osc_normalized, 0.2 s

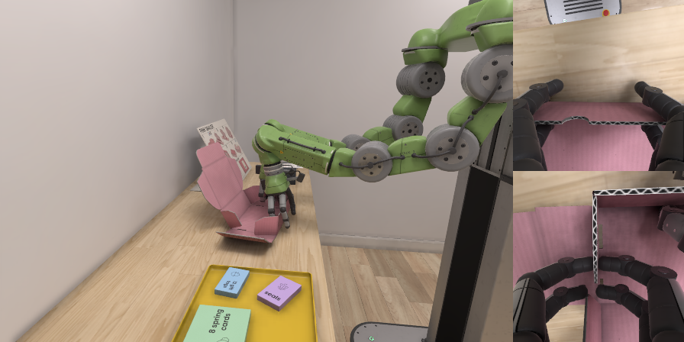R 567 -114 22, 0 -1 -100, 17 98 -1, 0, tips 18 -9 131, 18 6 131, -18 4 131, -18 -21 130. L 508 22 23, -25 4 -97, 18 98 0, 84, tips 18 51 147, 18 -50 146, -18 -50 147, -18 50 147. Base. Camera 500 915 418, 11 -96 -26, -99 -11 1

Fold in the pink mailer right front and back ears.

[-0.013, 0.001, -0.081, 0.000, 0.000, 0.000, 1.00, 0.000, 0.053, -0.041, 0.000, -0.074, -0.062, 0.000, -0.082, -0.065, 0.000, 0.088, -0.051, 0.001, 0.002, 0.006, 0.000, 0.000, 0.000, -0.33, 0.007, -0.005, -0.003, 0.000, 0.000, 0.000, 0.000, 0.000, 0.000, 0.000, 0.000, 0.006, 0.000, 0.000, 0.000]
